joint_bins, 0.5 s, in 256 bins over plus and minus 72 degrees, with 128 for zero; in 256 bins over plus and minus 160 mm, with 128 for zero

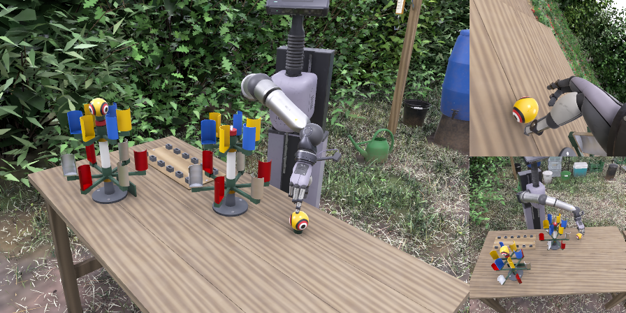R joints 111 -21 52 53 -83 -56 78, 573 203 103, 0 0 -100, 100 -2 0, 60, tips 12 -7 104, 17 86 105, 4 45 89, -8 34 55. Torso joints 674. Base. Camera 1550 430 686, -83 -38 -41, -42 91 2

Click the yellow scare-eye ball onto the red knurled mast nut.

128 128 128 128 128 128 128 255 128 129 128 129 127 129 129 141 131 128 128 128 128 128 128 128
